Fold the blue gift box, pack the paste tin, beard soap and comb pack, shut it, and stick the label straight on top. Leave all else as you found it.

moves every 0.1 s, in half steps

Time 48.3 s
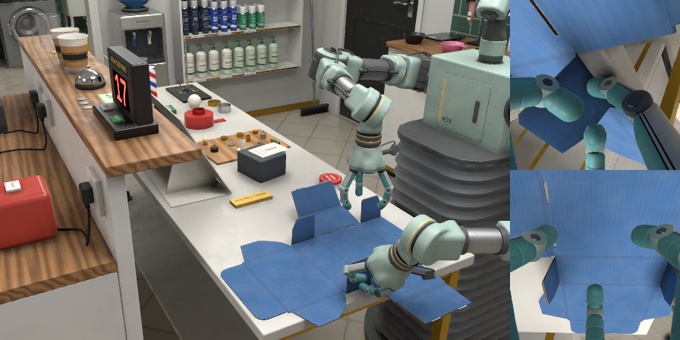C525 R560653545500600500502500400074t500455647i538522647m461522646e544587614 L554681497466581548539559429010t500500647i517491608m483490608e643634483

L468498560
R502502504 L485488535500502500500
R502508504500502500500 L512470493500504500500
R502514504 L549462459499504498500
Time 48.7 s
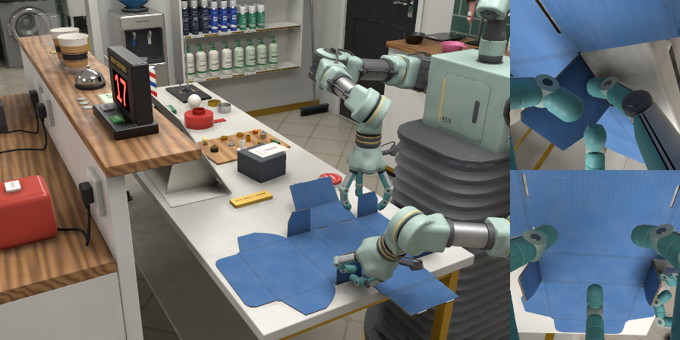C525 R560654545500600500502500400074t500455647i538522647m461522646e544587614 L551679503467581549539559429010t500500647i517491608m483490608e640635484

R503518501 L582470444498504496500
R503518501500502500500 L606484447498502495500
R501518502 L616492451498502495500
R499518503 L618494455497500493500
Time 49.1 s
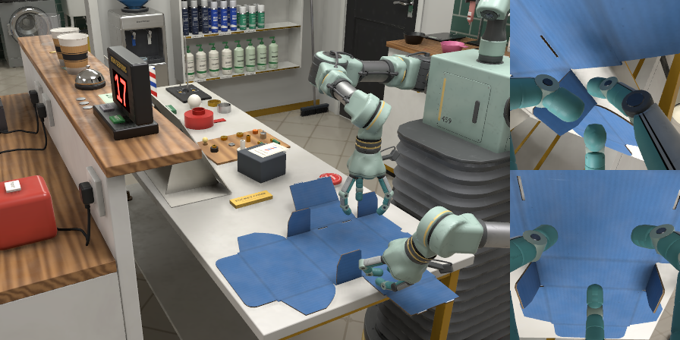C525 R561657545500600500500500400074t500455647i538522647m461522646e544589613 L565676494469582548539557428010t500500647i517491608m483490608e653631478

R500520504500502500500 L618494455497500493500
R500520504 L618496455497500493500
R502520504 L618496455497500493500
R501516502498502501500 L599496463
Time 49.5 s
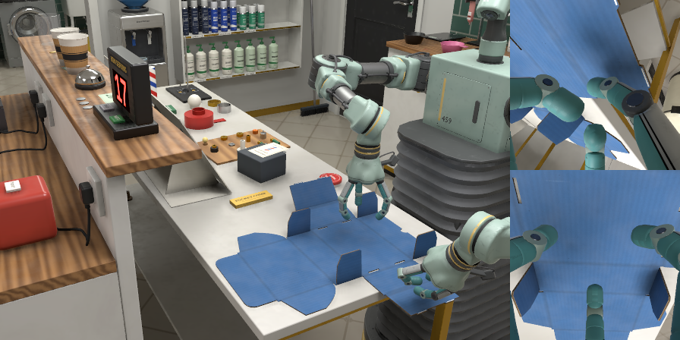C525 R560660545500600500499500400074t500455647i538522647m461522646e544592613 L584676486472584547541554427010t500500647i517491608m483490608e670627475

L565496478
hold
hold
hold
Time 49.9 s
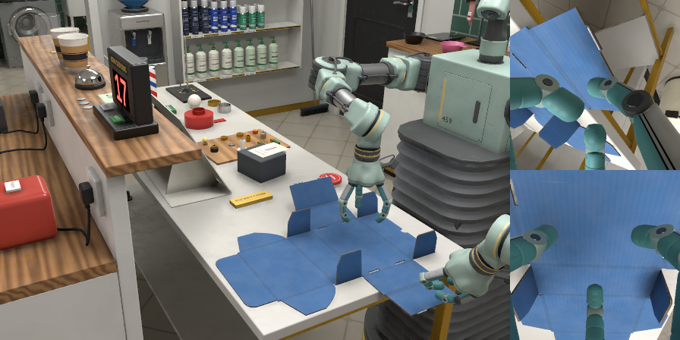C525 R560662545500600500499500400074t500455647i538522647m461522646e544593613 L592676483473584546542553427010t500500647i517491608m483490608e676625474

hold
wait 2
R502496504
R502496505
L500496504
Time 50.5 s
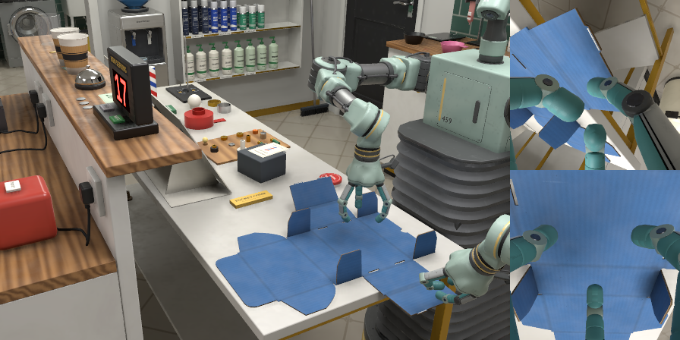C525 R560662545500600500499500400074t500455647i538522647m461522646e544593613 L593676483474585546542553426010t500500647i517491608m483490608e676625474

hold
hold
hold
R509524496500502500500e504532485 L503498492497504499500
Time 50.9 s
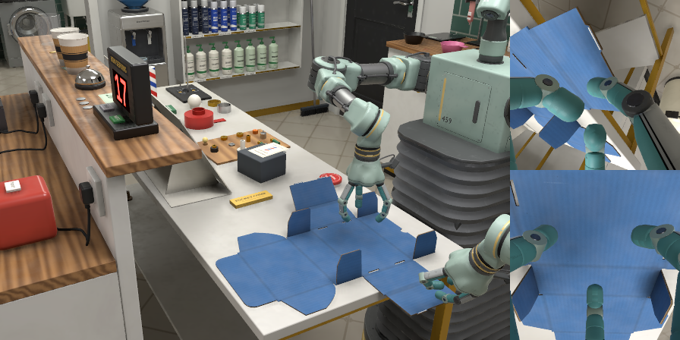C525 R561662545500600500499500400074t500455647i538522647m461522646e544593614 L592676483474585546542553426010t500500647i517491608m483490608e676625474

R517550488500506500500e506572480 L505498482497506499500
R525572482500508500500e512604473 L506498473499508498500e487502501
R525578482500508500500e516612476 L506502473502508499500e483500501
R519568487e516594482 L505516481506506504500
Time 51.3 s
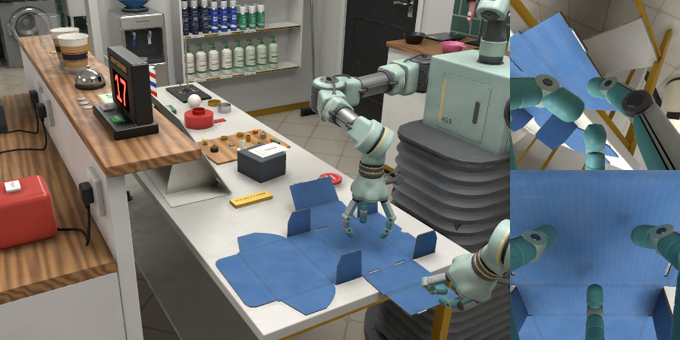C525 R564673542500600500495500400074t500455647i538522647m461522646e545606611 L593676479476585547539553425010t500500647i517491608m483490608e675625474

R513556494 L502534490511502506500
R506542499 L503548501511500506500
R503532503 L499548507
R502528504 L495534518
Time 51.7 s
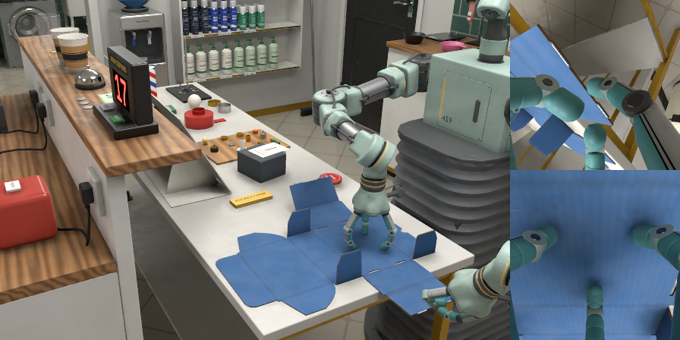C525 R565680542500600500494500400074t500455647i538522647m461522646e546614610 L593684478474581552537558428010t500500647i517491608m483490608e674628475

R502526504 L490516526
R500522504i501501500 L490498526
L490486522
R500522504 L494476511
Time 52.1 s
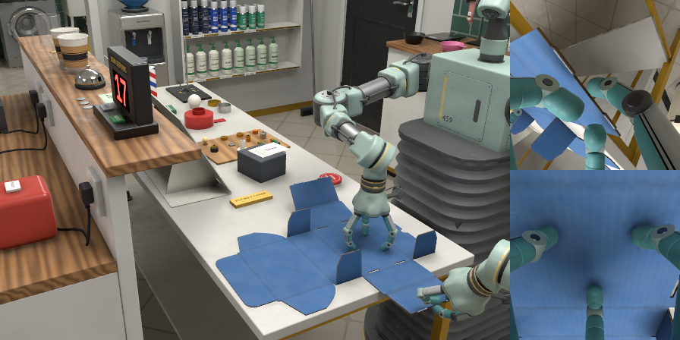C525 R565681542500600500494500400074t500455646i538522646m461522646e546615610 L592684482474581552537558427010t500500647i517491608m483490608e673629475

Ri502501501m500501501 L496466506
L497460503506500504500
L498458505512500508500
Ri502502502m500501502 L496454511
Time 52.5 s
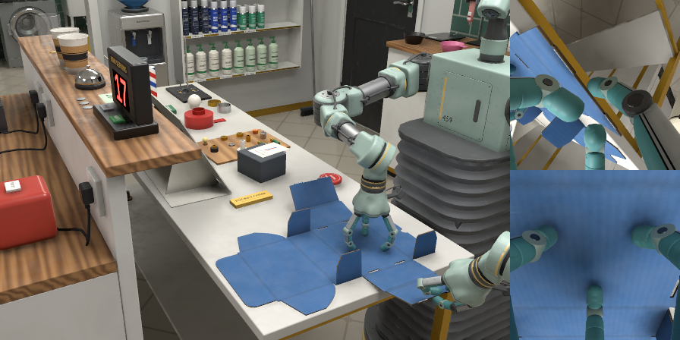C525 R565681542500600500494500400074t500455646i538522646m461522646e546615609 L591678483472579555535562430010t500501647i517491608m483490608e674628475

L492454517508500503500
L487452525t500499500
Rt500501501 L482458534
Ri503503502 L479472542t500498499
